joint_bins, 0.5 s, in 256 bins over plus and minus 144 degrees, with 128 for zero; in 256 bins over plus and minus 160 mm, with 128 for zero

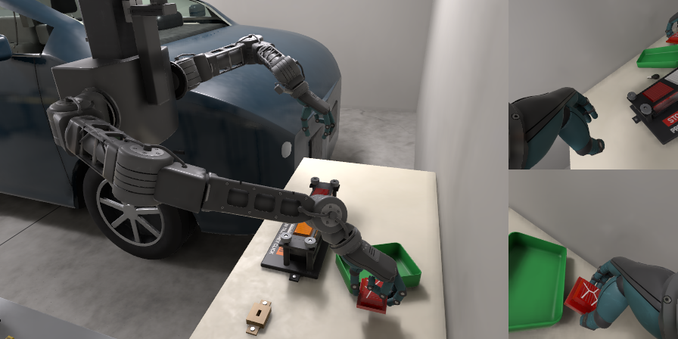R joints 87 30 -108 58 71 -40 44, 759 -246 914, 4 -1 -100, 100 -1 4, 52, tips 14 10 124, 24 77 125, 7 77 125, -10 41 58. L joints 108 68 -107 125 63 -67 63, 512 251 1063, 0 0 -100, -100 0 0, 40, tips 15 -19 124, 23 -74 126, 6 -75 125, -10 -40 66. Torso joints 365. Base. Camera 769 -866 1517, -36 82 -45, 93 37 -6

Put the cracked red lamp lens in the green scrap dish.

129 123 127 133 122 123 140 98 128 128 128 128 128 128 128 128 128 128 129 127 128 128 128 128 128 128 128 108 128 128 128 128 128 128 128 128 128 128 128 128 129 128 128 128
